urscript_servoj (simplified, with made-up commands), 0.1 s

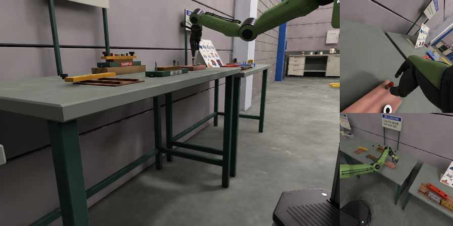R joints 46 51 57 -99 64, 471 -678 948, -1 1 -100, -20 -98 -1, 17, tips 15 25 124, 15 70 126, 6 43 74, -10 40 66. Torso joints 646. Base. Camera 827 725 944, -14 -96 -24, -99 15 -2
servoj([0.8014, 0.8937, 0.9968, -1.7209, 1.1248])
rq_move(210)
set_thumb([0.015, 0.025, 0.124])
set_index([0.015, 0.070, 0.126])
set_middle([0.006, 0.043, 0.074])
set_ring([-0.010, 0.040, 0.066])
set_torso([0.646])
set_base([0.000, 0.000, 0.0000])

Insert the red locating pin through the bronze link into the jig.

servoj([0.7724, 0.8802, 0.9744, -1.6911, 1.1673])
set_thumb([0.015, 0.024, 0.124])
set_middle([0.006, 0.043, 0.075])
set_ring([-0.010, 0.040, 0.065])
set_base([0.000, 0.000, 0.0001])
